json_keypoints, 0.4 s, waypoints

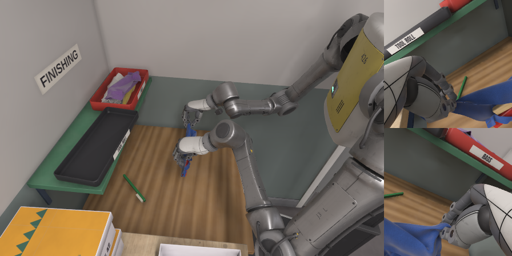R 598 -65 235, 16 12 -98, 99 4 16, 0, tips 18 46 134, 25 59 136, 6 57 135, -11 51 131. L 545 131 245, 18 -6 -98, -96 -22 -17, 0, tips 18 -48 132, 25 -60 135, 6 -58 134, -11 -56 131. Base. Camera 363 647 885, 22 -71 -66, -94 -33 4
{"right": {"points": [578.7, -79.0, 352.6, 587.8, -65.2, 233.4, 607.5, -64.5, 236.6], "thumb": [17.9, 46.3, 133.6], "index": [24.7, 58.8, 136.0], "middle": [6.0, 57.3, 135.4], "ring": [-11.2, 51.4, 131.5]}, "left": {"points": [523.4, 138.2, 362.8, 535.8, 128.9, 243.4, 555.1, 133.3, 246.8], "thumb": [18.3, -47.8, 132.0], "index": [25.1, -60.4, 135.0], "middle": [5.9, -58.1, 134.0], "ring": [-11.0, -56.0, 131.5]}, "base": [0.0, 0.0, 0.000]}

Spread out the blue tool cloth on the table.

{"right": {"points": [595.1, -75.6, 358.2, 601.2, -62.5, 238.7, 621.0, -61.7, 241.5], "thumb": [19.9, 65.3, 125.6], "index": [22.7, 45.4, 130.8], "middle": [5.6, 51.6, 132.5], "ring": [-11.2, 52.1, 131.4]}, "left": {"points": [540.0, 142.4, 374.7, 549.5, 132.4, 255.1, 568.8, 136.8, 257.9], "thumb": [19.2, -61.3, 125.9], "index": [23.2, -50.0, 130.8], "middle": [5.8, -56.0, 133.0], "ring": [-11.0, -55.9, 131.5]}}
